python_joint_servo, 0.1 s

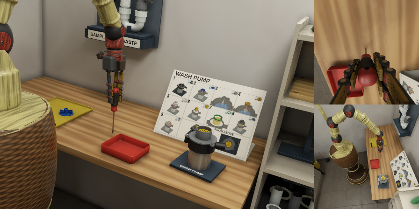R joints 9 16 42 88 -7 35 99, 561 -104 163, -2 -7 -100, 98 -21 0, 31. Torso joints 309. Base. Camera -635 -738 666, 88 32 -36, 38 -92 11
arm.servo_j([0.158, 0.278, 0.731, 1.533, -0.127, 0.608, 1.728])
arm.gripper.move(0.031)
torso.move(0.309)
base.move(0.000, 0.000, 0.000)

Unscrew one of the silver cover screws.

arm.servo_j([0.160, 0.284, 0.741, 1.536, -0.124, 0.589, 1.724])
arm.gripper.move(0.021)
